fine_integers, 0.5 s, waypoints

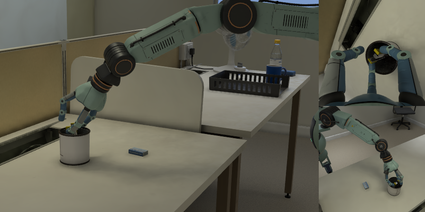R 710 411 111, 60 10 -80, -79 -12 -60, 43, tips 0 -29 146, 26 15 147, -25 15 147. Camera -117 1604 511, 40 -89 -23, -91 -42 2
70985,41108,11130,-19676,16839,-5647,4300,0,-2915,14649,2575,1500,14674,-2539,1512,14674

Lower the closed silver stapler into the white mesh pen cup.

70980,41105,11104,-19674,16843,-5644,4789,0,-3465,14649,2746,1675,14619,-2730,1655,14574
